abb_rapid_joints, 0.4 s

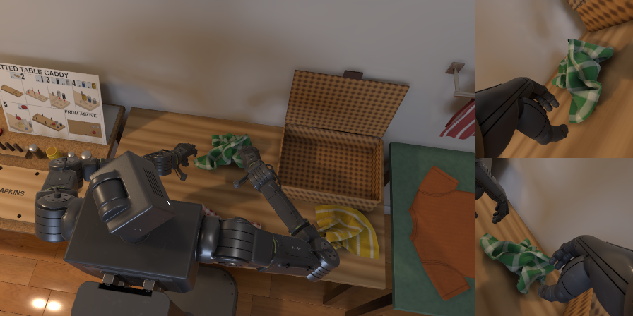R joints 4 51 -31 120 24 -42 27, 464 -189 162, 23 11 -97, 88 40 26, 35, tips 13 15 105, 18 63 105, 3 64 105, -10 64 102, -23 66 92. L joints 42 30 -84 97 4 -51 66, 484 20 77, 14 -6 -99, -91 40 -15, 31, tips 13 -19 104, 17 -62 105, 3 -64 105, -10 -64 102, -24 -65 92. Torso joints 845. Base. Camera -160 -248 1420, 45 6 -89, 14 -99 1
T_ROB_R: MoveAbsJ [4.4,50.8,-31.2,119.9,23.9,-42.5,26.6], vmax, fine, tool0;
T_ROB_R: g_MoveTo 35.3;
T_ROB_R: Set_thumb [12.6,15.5,104.5];
T_ROB_R: Set_index [17.8,63.3,105.3];
T_ROB_R: Set_middle [3.1,63.5,105.3];
T_ROB_R: Set_ring [-10.3,64.0,102.0];
T_ROB_R: Set_little [-23.2,65.5,91.7];
T_ROB_L: MoveAbsJ [42.1,29.9,-84.2,97.5,3.8,-50.8,66.4], vmax, fine, tool0;
T_ROB_L: g_MoveTo 30.8;
T_ROB_L: Set_thumb [12.9,-19.2,103.7];
T_ROB_L: Set_index [17.5,-61.6,105.0];
T_ROB_L: Set_middle [3.1,-63.6,104.7];
T_ROB_L: Set_ring [-10.1,-63.7,102.5];
T_ROB_L: Set_little [-23.5,-65.1,91.9];
Set_torso [845.0];
Set_base [0.0,0.0,0.0];

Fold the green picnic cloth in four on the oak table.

T_ROB_R: g_MoveTo 35.2;
T_ROB_R: Set_thumb [12.5,15.6,104.5];
T_ROB_R: Set_index [17.8,63.2,105.2];
T_ROB_R: Set_middle [3.5,63.9,104.6];
T_ROB_R: Set_ring [-10.3,64.0,101.9];
T_ROB_L: MoveAbsJ [41.6,20.9,-82.0,86.2,7.5,-57.1,69.0], vmax, fine, tool0;
T_ROB_L: g_MoveTo 32.9;
T_ROB_L: Set_thumb [13.0,-16.7,104.5];
T_ROB_L: Set_index [17.5,-62.1,105.5];
T_ROB_L: Set_middle [3.1,-62.4,105.6];
T_ROB_L: Set_ring [-10.2,-63.0,102.4];
T_ROB_L: Set_little [-23.5,-64.6,91.9];
